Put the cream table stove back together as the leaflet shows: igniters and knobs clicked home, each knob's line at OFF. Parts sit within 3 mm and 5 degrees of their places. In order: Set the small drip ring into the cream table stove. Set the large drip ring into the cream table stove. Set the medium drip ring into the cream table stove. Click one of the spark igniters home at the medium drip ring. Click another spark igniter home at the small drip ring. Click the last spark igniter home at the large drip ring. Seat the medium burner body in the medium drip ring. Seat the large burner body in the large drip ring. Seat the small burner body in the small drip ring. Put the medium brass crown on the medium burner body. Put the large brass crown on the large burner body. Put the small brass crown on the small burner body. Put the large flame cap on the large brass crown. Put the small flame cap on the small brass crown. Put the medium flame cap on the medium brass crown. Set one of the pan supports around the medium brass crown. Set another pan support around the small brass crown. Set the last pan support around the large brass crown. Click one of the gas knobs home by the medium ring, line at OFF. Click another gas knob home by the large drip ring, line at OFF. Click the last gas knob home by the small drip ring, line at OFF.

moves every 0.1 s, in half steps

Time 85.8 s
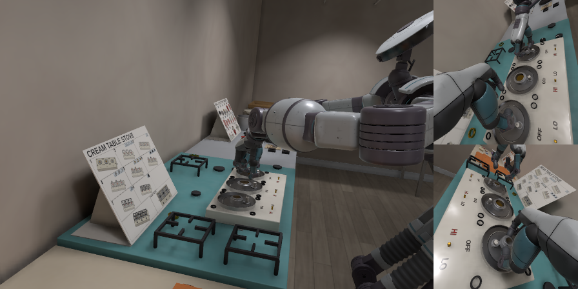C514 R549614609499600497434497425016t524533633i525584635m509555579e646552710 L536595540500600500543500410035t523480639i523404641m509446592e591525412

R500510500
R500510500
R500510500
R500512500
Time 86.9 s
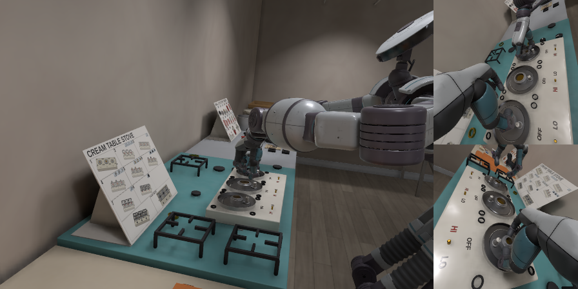C514 R549617609499600497434497425016t524533633i525583635m509555579e646553710 L536595540500600501543500410035t523480639i523404641m509446592e591525412

hold
R500500500t500504499i501495498
R500498500t500499500i500499500
Ri500501500
R500496500
R500494500t500499500i500501500
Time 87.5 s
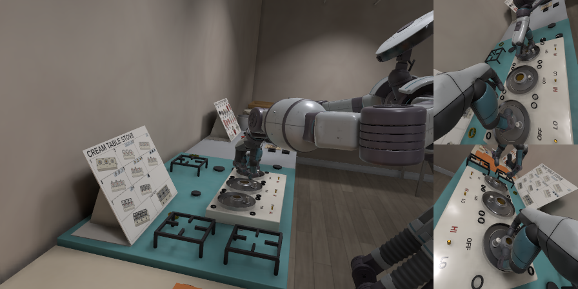C514 R549617609499600497434497425018t524532633i525585636m509555579e646553710 L536595540500600500543500410035t523480639i523404641m509446592e591525412

R500494500
R500492500t500496500i499503500
R500488500t500498499i500502499 L501500503
R499478502t500495499i499505499m500500502e496484502 L502500511
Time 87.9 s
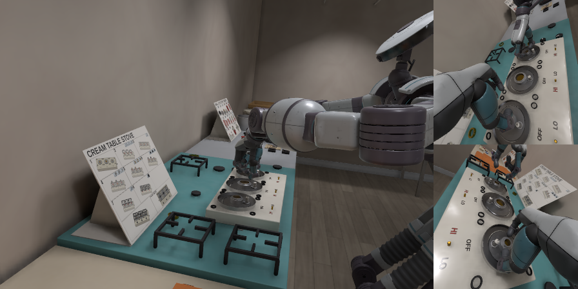C514 R549615609499600497434497425023t524529632i525588635m509555579e646553710 L536595540500600501543500410035t523480639i523404641m509446592e591525412

R495470504t500493503i499506501m500499507 L504500522
R485462519500504500500t497491510i498508507m500500507 L506500545500498500500
R470460537500508500500t496490515i497508512m500500507 L510502567500496500500
R449472567500512500500t495493512i498504510m500500507 L513502584500496500500
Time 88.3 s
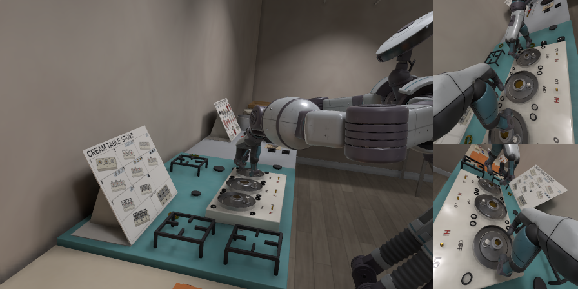C514 R545607614498600497432497427039t521518644i522598645m509555587e646549711 L538595550501600501545500411035t523480639i523404641m509446592e585526417

R434488586501516498500t499496506i499503506m500499506 L514500592499496502500e440496563
R424500601501518498500i499502503 L514500597499496502500
R420500603500518500500m500500502e496490499 L514500597500496500500
R418500606500520500500e494492498 L514502597502496501500
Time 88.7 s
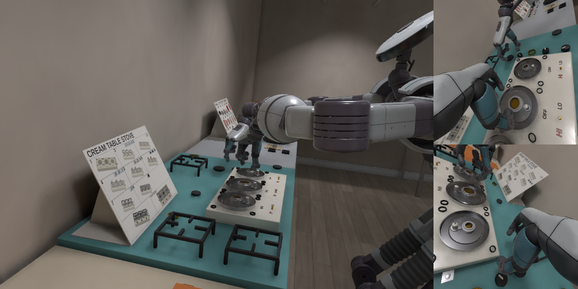C514 R530607635500600497423498436041t521516648i521601649m509554592e646547711 L541595570501600500547500412035t523480639i523404641m509446592e573526431

R416498605502520501500e485492494 L515500595502496501500
R419500604502520501500e480498491 L515502595502496501500
R418498606503520502500e476498489 L515500595502494501500
R419500607503520502500e471498485 L515500595
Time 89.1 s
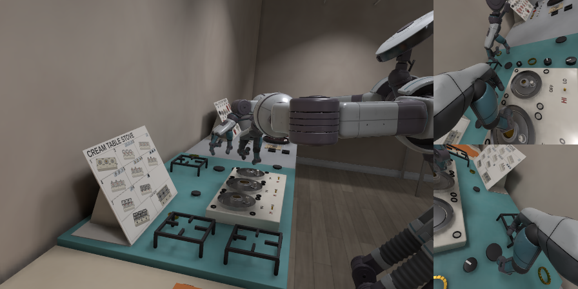C514 R513607656499600498415498447042t521515648i521601649m509554593e642547710 L544595589500600501550500414035t523480639i523404641m509446592e562527448

R418500606502520501500e463500480 L515500595501496503500
R418502606502520501500e456498475 L514500597501496503500
R416506605503520502500 L514502597502496501500
R418520606503520502500 L514500597502496501500
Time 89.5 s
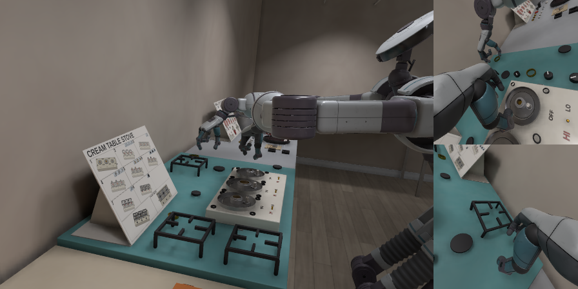C514 R497608678499600498409498459042t521515648i521601649m509554593e633547705 L547595608500600501553501415035t523480639i523404641m509446592e555529467

R419536604503520502500 L515502595502496501500e476508595
R423554598503518502500 L515508595501496503500e479506597
R431560586503516502500 L515516595501496503500e484512598
R451552561503512502500 L515536595502496501500e489530597
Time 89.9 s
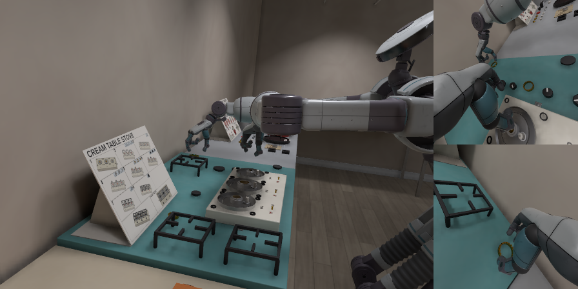C514 R483618697499600497405499470042t521515648i521601649m509554593e619551693 L551597628500600501555501417035t523480639i523404641m509446592e551530488

R468534539505508503500 L515556595502496501500e495542599
R485514519 L516578591502496501500e502556596
L514588585502496504500e507560589
L512588567e510560570
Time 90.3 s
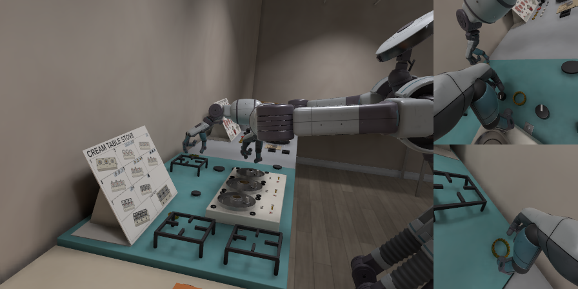C514 R480621701498600499404498472042t521515648i521601649m509554593e614552688 L554613646499600501558501418035t523480639i523404641m509446592e551540507

L509578547502498501500e511552551
L503554524502498501500e509536526
L500536507e506524509
L498516499
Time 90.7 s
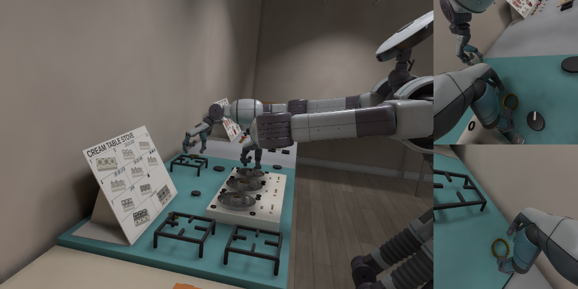C514 R480621701498600500404498472042t521515648i521601649m509554593e614552688 L555623651499600501558502419035t523480639i523404641m509446592e553547515

hold
L500500500
hold
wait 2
L502506501501500498500
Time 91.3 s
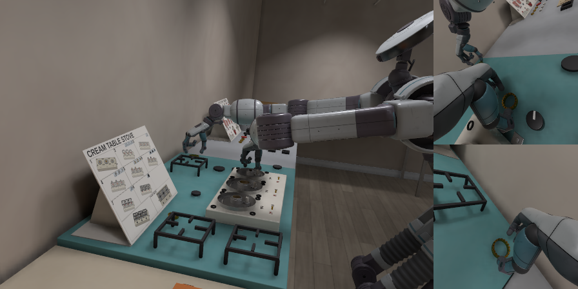C514 R480621701498600500404498472042t521515648i521601649m509554593e614552688 L555623651499600502558502419035t523480639i523404641m509446592e553548515

L503512502
L501520503501500498500
L501524503
L500522500
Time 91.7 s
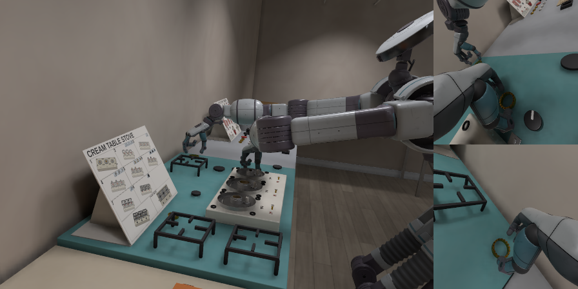C514 R480621701498600500404498472042t521515648i521601649m509554593e614552688 L555627651500600503558502419035t523480639i523404641m509446592e554551515

L500516500t501498497i501501497
L498516499t501495494i501505494
L500522500t501491494i502508494
L500518500t501490497i501506497
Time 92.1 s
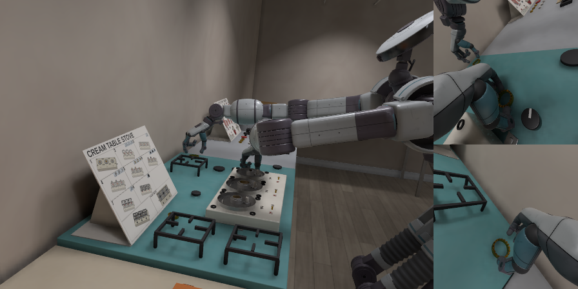C514 R480621700498600500404498472042t521515648i521601649m509554593e614552688 L555630651500600503558502419027t524475634i524409636m509446592e554553515

R499502502 Lt500500502i500500501
Lt500498502i500503500m500500497
L500510500t501495501i501507499m500501496
hold
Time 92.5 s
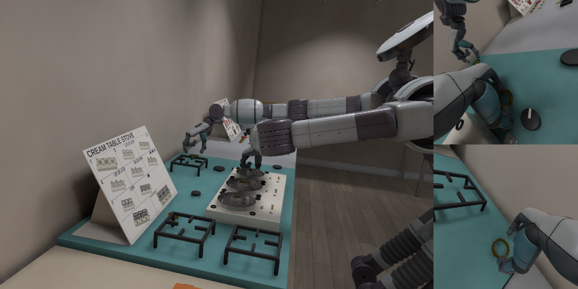C514 R480621701498600500404498472042t521515648i521601649m509554593e614552688 L555630651500600503558502419025t524474634i525410635m509446590e554553515

L500508500t501491497i501510497m500500496
L500498500t501490497m500500496e497492501
L498480499e495482497
L498446496m500500496e491464492
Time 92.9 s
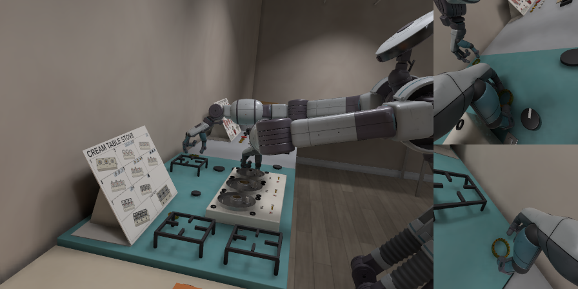C514 R480621701498600500404498472042t521515648i521601649m509554593e614552688 L555629651500600502558502419024t524473634i525411635m509446585e554552515

L496416488e488450482
L494406462t501491497m500500496e486442457
L489412434e487444430
L480434402m500499497e492456398
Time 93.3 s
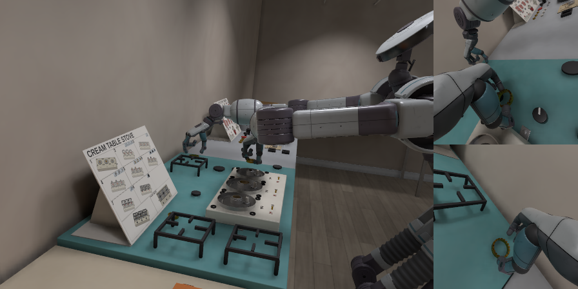C514 R480621701498600500404498472042t521515648i521601649m509554593e614552688 L554612644499600503558503419024t524473633i525411635m509446581e551542507

L476460379e500468376
L472482367e508474368
L473492365e517482366
L473500365e525488367
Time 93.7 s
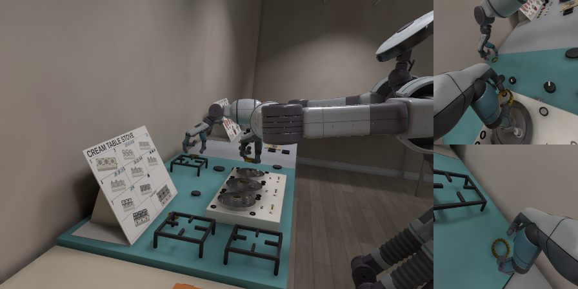C514 R480621701498600500404498472042t521515648i521601649m509554593e614552688 L548606619499600503558503419024t524473633i525411635m509445579e552536481

L473502365e534488366
L473500365e542484368
L474502364e549484371
L473500365e556482376
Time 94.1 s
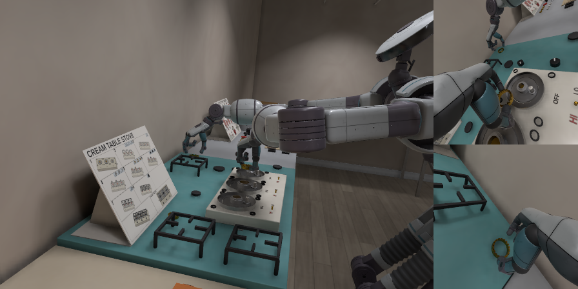C514 R480621701498600500404498472042t521515648i521601649m509554593e614552688 L543606592499600503558503419024t524473633i525411635m509445579e560534454

L473500365e562482380
L473500365e568482387
L473500365e572482394
L475500367e578482396
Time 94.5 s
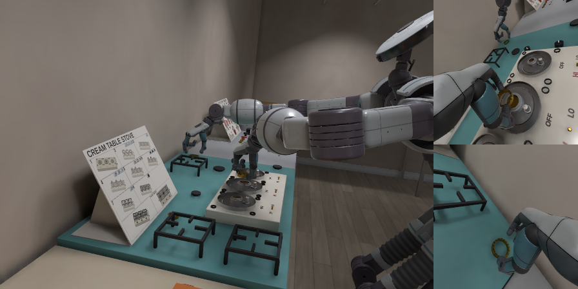C514 R480621701498600500404498472042t521515648i521601649m509554593e614552688 L537607565499600503558503419024t524473633i525411635m509445579e573531431

L474498368e579486409
L474500371e580486414
L476502379e575490430
L481508404e561496447
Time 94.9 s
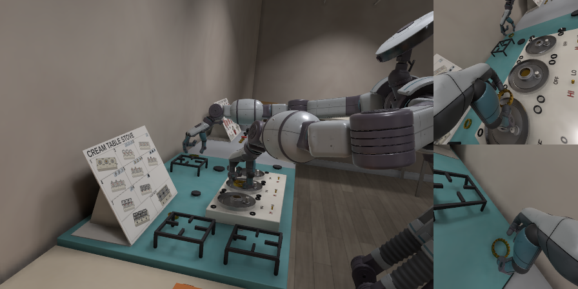C514 R480621701498600500404498472042t521515648i521601649m509554593e614552688 L531607539499600502558503419024t524473633i525411635m509445579e590528413

L486512432e540496467
L492520463e520504485
L496522485e505506496
R497494501500500500500 L498512499
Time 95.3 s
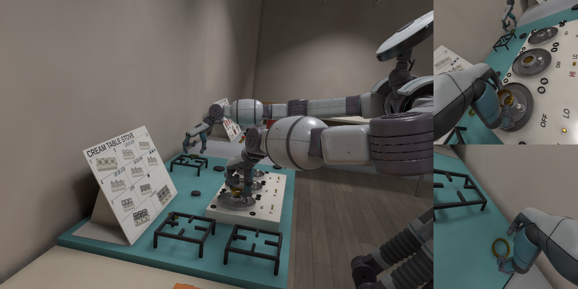C514 R480620701497600500404497472042t521515648i521601649m509554593e614552688 L529609530499600502558502419024t524473633i525411635m509445579e595528408

hold
R500498500 L500498500
hold
hold
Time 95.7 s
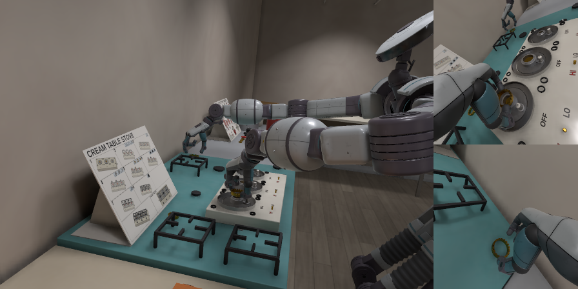C514 R480621701498600500404498472042t521515648i521601649m509554593e614552688 L529611530499600502558502419024t524473633i525411635m509445579e595529408

hold
hold
R501504503 L500504500
R501508506499500502500 L501506498501500498500
R501510503 L501510498
